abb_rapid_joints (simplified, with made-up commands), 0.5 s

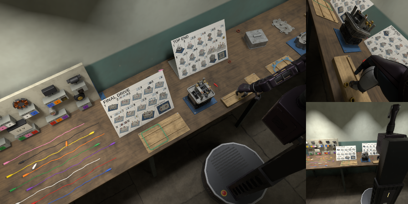R joints 58 54 -112 121 3 -47 76, 362 -115 77, 0 0 -100, 86 51 0, 11, tips 13 23 105, 13 56 105, 5 37 62, -8 33 55, -18 33 50. Torso joints 796. Base. Camera -44 699 1407, 44 -20 -88, -49 -87 -5
MoveAbsJ [57.8,53.6,-111.8,121.5,3.4,-46.8,76.3], v10, fine, tool0;
g_MoveTo 10.8;
Set_thumb [12.7,23.0,104.9];
Set_index [12.9,55.8,105.4];
Set_middle [5.4,37.0,62.4];
Set_ring [-8.1,33.2,55.3];
Set_little [-18.1,32.6,49.7];
Set_torso [796.3];
Set_base [0.0,0.0,0.0];

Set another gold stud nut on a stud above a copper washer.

MoveAbsJ [56.2,54.6,-111.7,121.5,1.5,-46.7,77.6], v30, fine, tool0;
g_MoveTo 10.7;
Set_thumb [12.8,22.9,104.8];
Set_index [12.8,55.7,105.4];
Set_middle [5.3,36.6,61.5];
Set_ring [-8.2,33.3,54.5];
Set_little [-18.1,32.7,49.5];
Set_base [0.0,0.1,0.0];
